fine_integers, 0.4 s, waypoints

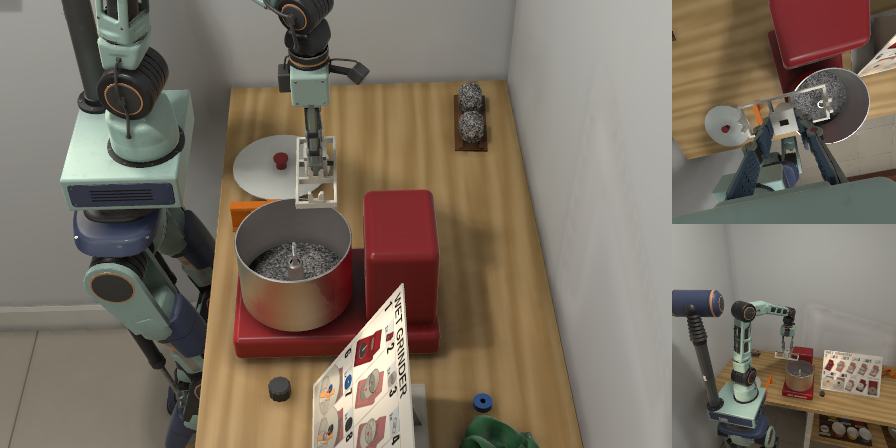R 363 -186 315, 1 1 -100, 1 -100 -1, 38. Base. Camera 421 -1517 1453, -1 71 -71, 100 -1 -3
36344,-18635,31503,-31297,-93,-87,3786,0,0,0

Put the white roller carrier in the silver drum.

32955,-27350,30813,-31354,-82,-30,0,-11,-7,0
